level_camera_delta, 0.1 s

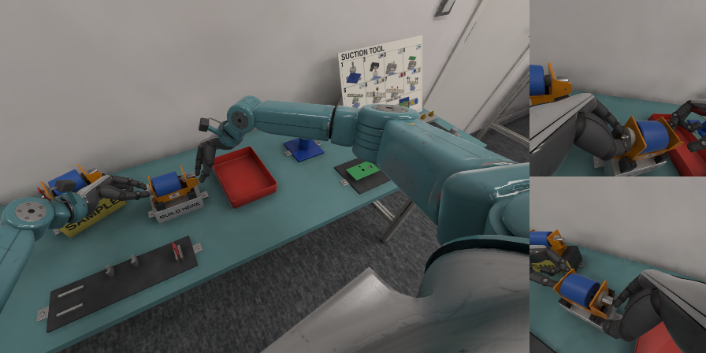R -175 472 437, -37 77 -52, -49 31 82, 15, tips 15 26 124, 15 68 125, 6 43 75. L -315 479 386, 82 49 30, 43 -20 -88, 6, tips 15 -32 125, 16 -61 125, 6 -44 74. Base. Head -33 48. Camera 584, 0 74 67, 100 0 0

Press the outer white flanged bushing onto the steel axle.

R500500500500500500501t500499500i500500501m500500499 L505501502500500500501t500500500i499499501m500500500 B500500500 E501500
